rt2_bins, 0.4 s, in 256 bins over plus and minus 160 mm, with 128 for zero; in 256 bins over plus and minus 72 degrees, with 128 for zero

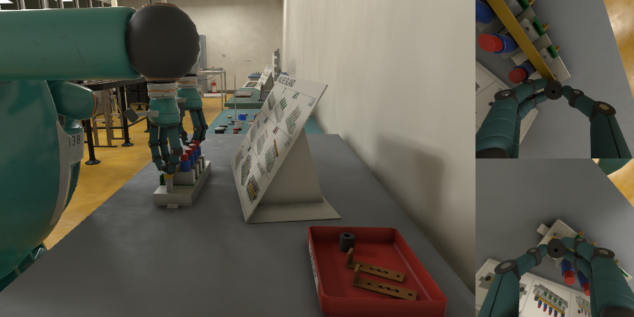R 338 -63 91, 1 0 -100, -39 92 0, 19, tips 0 -18 145, 12 18 146, -12 18 146. L 407 163 91, 0 -1 -100, -61 79 -1, 20, tips 0 19 145, 12 -19 146, -12 -17 146. Base. Camera 322 -855 317, 21 94 -27, 98 -22 -2

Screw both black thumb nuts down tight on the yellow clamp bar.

0 127 128 128 129 129 42 246 128 128 128 128 128 128 128 128 128 129 128 129 128 127 42 244 128 128 128 128 128 128 128 128 128 128 128 128
